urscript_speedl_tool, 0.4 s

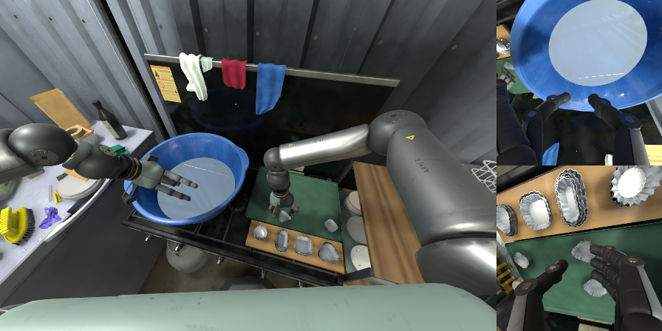R 158 681 305, 24 97 -9, -90 25 36, 34, tips 0 -27 145, 23 25 147, 0 25 147, -23 25 147. L -266 473 334, 26 87 42, -84 -1 54, 27, tips 0 23 145, 23 -102 129, 0 -21 146, -23 -103 129. Base. Head -2 50. Camera 1478, 0 77 64, 100 0 0

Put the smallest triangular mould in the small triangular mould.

speedl(in_tool([-0.018, 0.057, -0.020, -0.01, -0.02, -0.11]), a=5) # right
rq_move(185) # right
set_thumb([0.000, 0.000, 0.000]) # right
set_index([0.000, 0.000, 0.000]) # right
set_middle([0.000, 0.000, 0.000]) # right
set_ring([0.000, 0.000, 0.000]) # right
speedl(in_tool([0.000, 0.000, 0.000, 0.00, 0.00, 0.00]), a=5) # left
rq_move(201) # left
set_thumb([0.000, 0.000, 0.000]) # left
set_index([0.000, 0.000, 0.000]) # left
set_middle([0.000, 0.000, 0.000]) # left
set_ring([0.000, 0.000, 0.000]) # left
set_base([0.000, 0.000, 0.000])
set_head([0.00, 0.00])
